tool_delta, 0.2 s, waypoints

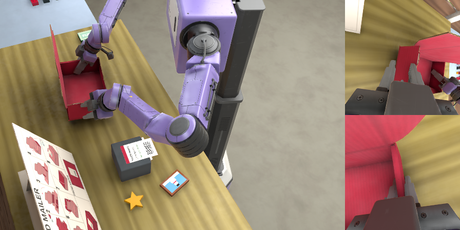R -316 1238 1214, -51 85 -14, -27 -1 96, 13. L -227 1136 910, -62 74 28, -25 -52 82, 32. Base. Camera 2044, 5 78 62, 100 -7 0

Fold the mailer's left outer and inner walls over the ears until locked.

R497497505501502500491 L489542524487508493525 B500500500
